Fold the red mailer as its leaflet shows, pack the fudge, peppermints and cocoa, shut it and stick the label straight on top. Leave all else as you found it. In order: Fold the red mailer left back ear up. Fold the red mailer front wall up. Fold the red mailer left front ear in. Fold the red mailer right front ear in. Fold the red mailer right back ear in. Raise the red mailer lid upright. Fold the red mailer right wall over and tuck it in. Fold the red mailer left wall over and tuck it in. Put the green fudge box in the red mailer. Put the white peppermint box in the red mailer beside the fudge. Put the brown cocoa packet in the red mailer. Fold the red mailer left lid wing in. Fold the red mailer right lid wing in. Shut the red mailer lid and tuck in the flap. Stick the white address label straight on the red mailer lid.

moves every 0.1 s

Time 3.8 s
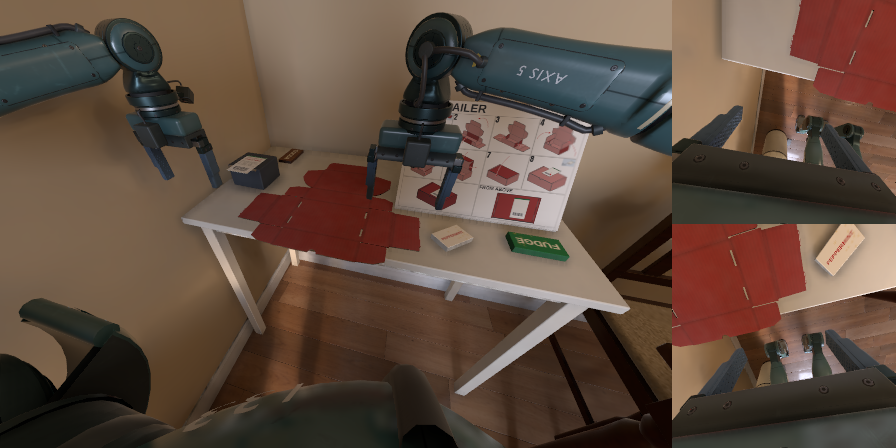C541 R528558332500600501596500473110e584516283 L423559351500600500596500473110e383519289

hold
R500498500 L500498500
R500492500e500492500 L500492500e500492500
R500484500e500484500 L500484500e500484500
R500478500e500479500 L500478500e500479500
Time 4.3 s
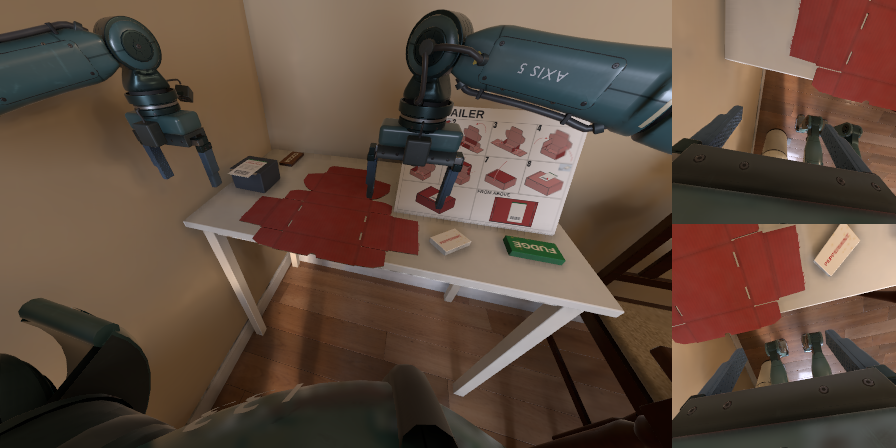C541 R528558332500600501596500473110e584517283 L423558351500600500596500473110e383520289

R500474500e499477500 L500474500e501477500
R500475500e499478500 L500476500e501478500
R500479500e500479500 L500479500e500480500
R500481500e500479500 L500480500e500480500
R500482500e500481500 L500482500e500481500
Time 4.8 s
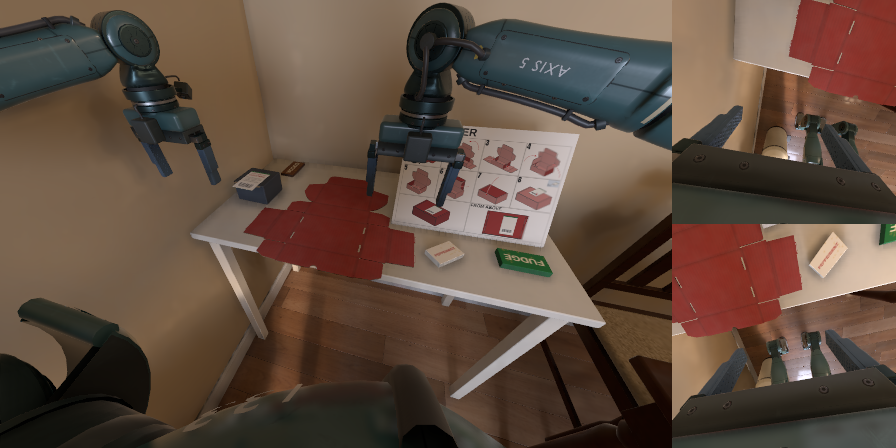C541 R528556332500600501596500473110e584516283 L423557351500600500596500473110e383519290

R500482500e500482500 L500482500e500481500
R500481500e500481500 L500481500e500481500
R500482500e500481500 L500482500e500481500
R500486500e501483500 L500486500e499483500
R500493500e502489501 L500493500e499489500
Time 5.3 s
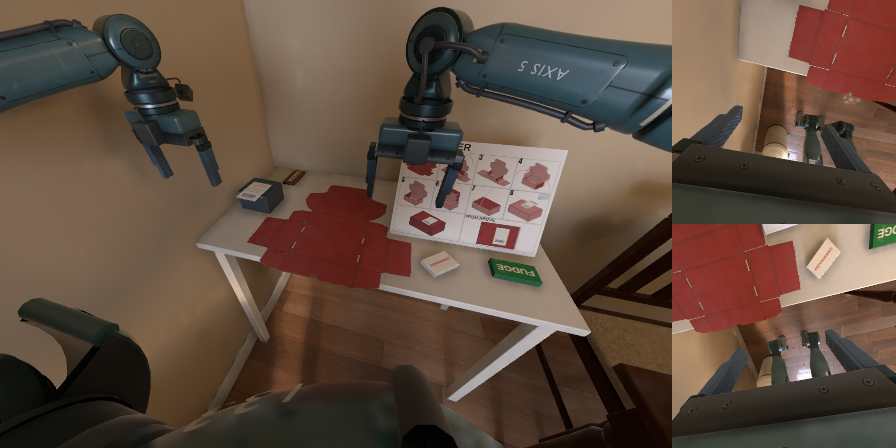C541 R528558332500600501596500473110e584516283 L423558351500600500596500473110e383519290

hold
hold
hold
hold
L519499495
